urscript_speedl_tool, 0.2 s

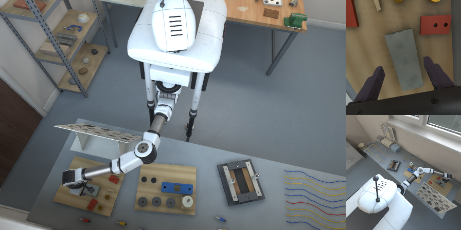R -440 1209 212, 0 100 0, -26 0 -97, 70. Base. Camera 1284, 3 87 49, 100 -3 0

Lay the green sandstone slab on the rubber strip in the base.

speedl(in_tool([-0.023, 0.007, 0.052, -0.02, 0.04, -0.02]), a=5)
rq_move(93)
set_base([0.000, 0.000, 0.00])
